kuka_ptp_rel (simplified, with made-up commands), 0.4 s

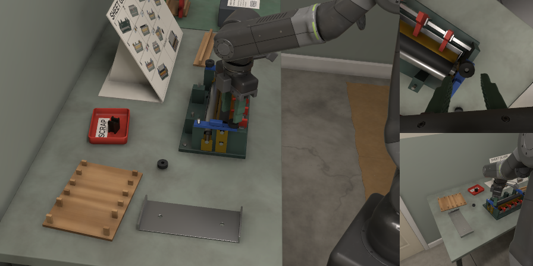R joints -10 27 90 0 62 123, 516 18 141, 1 0 -100, -92 39 -1, 41. Torso joints 438. Base. Camera 2 912 901, 44 -64 -63, -80 -59 5

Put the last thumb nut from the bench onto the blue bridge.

PTP_REL {A1 -5.70, A2 4.97, A3 -10.30, A4 0.23, A5 5.51, A6 -39.79}
GRIP(40.5)
